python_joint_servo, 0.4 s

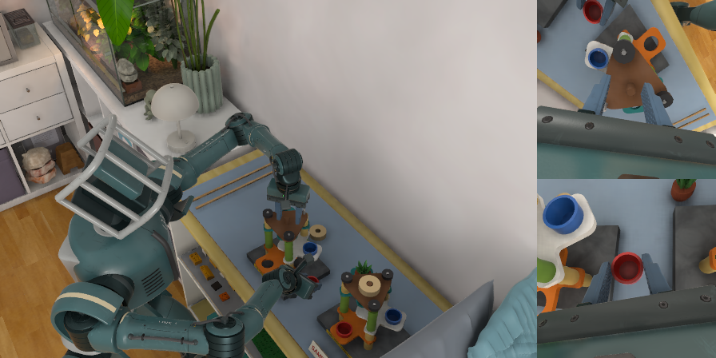R joints 93 -2 -116 84 -121 26 49, 477 197 90, 33 63 -70, 88 -47 0, 43. L joints 96 64 -77 114 -79 106 -43, 394 282 256, 0 0 -100, -100 10 0, 45. Torso joints 322. Base. Camera 654 -850 1480, -20 71 -68, 97 24 -3
right.servo_j([1.617, -0.028, -2.020, 1.469, -2.105, 0.456, 0.856])
right.gripper.move(0.043)
left.servo_j([1.680, 1.114, -1.344, 1.996, -1.385, 1.845, -0.753])
left.gripper.move(0.045)
torso.move(0.322)
base.move(0.000, 0.000, 0.000)

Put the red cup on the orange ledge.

right.servo_j([1.726, 0.066, -1.951, 1.810, -2.182, 0.555, 0.959])
right.gripper.move(0.041)
left.servo_j([1.705, 1.366, -1.368, 1.975, -1.407, 1.862, -0.764])
torso.move(0.321)
